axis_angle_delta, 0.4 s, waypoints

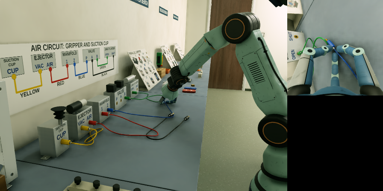R 475 -349 14, 38 -60 -70, -37 59 -71, 13, tips 0 -17 144, 12 6 143, -12 6 143. Base. Camera 234 850 371, 28 -92 -26, -96 -29 0

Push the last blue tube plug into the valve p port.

position: -0.1 0.1 -0.5; rotation: 0.95 0.17 -0.24 0.4; gripper: 0.0; thumb: 0.0 1.0 -0.5; index: -1.2 -0.5 -0.5; middle: 1.1 -0.5 -0.5
base: 0.0 0.0 0.0
